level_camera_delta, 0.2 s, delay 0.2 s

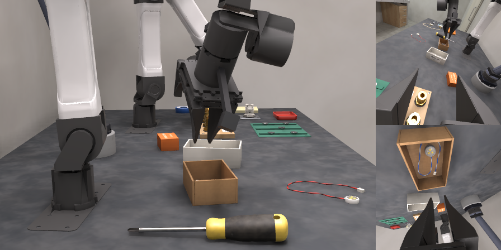R 23 169 743, -25 83 50, -94 -10 -31, 23. L 39 101 1161, 8 25 -96, -99 -10 -11, 75. Camera 258, 0 20 98, 100 1 0

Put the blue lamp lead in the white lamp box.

R499514499500498502500 L500500500
